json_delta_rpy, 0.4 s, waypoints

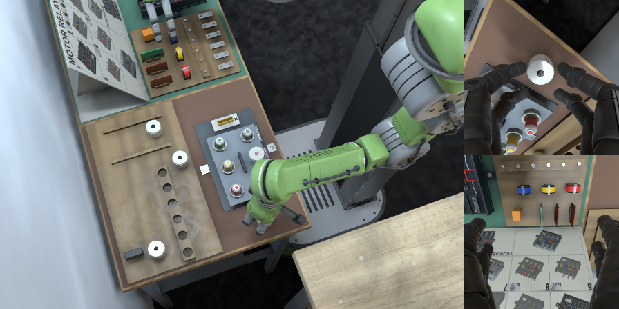R 415 -330 208, 0 0 -100, 0 100 0, 126, tips 18 -74 147, 18 74 147, -18 74 147, -18 -74 147. L 323 208 65, 0 0 -100, 82 57 0, 34, tips 19 25 146, 18 -25 146, -18 -25 147, -18 24 147. Base. Camera 513 488 1261, -13 -35 -93, -94 33 1

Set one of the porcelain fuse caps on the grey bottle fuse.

{"right": {"position": {"x": -0.2, "y": -0.3, "z": 0.0}}, "left": {"position": {"x": -1.8, "y": 0.6, "z": -25.0}, "rotation": {"roll": 0.1, "pitch": -0.1, "yaw": -0.3}, "thumb": {"thumb_x": 0.0, "thumb_y": 0.5, "thumb_z": -0.2}, "index": {"index_x": 0.0, "index_y": 0.2, "index_z": 0.0}, "middle": {"middle_x": 0.0, "middle_y": 0.1, "middle_z": 0.1}, "ring": {"ring_x": 0.0, "ring_y": -0.1, "ring_z": 0.0}}}
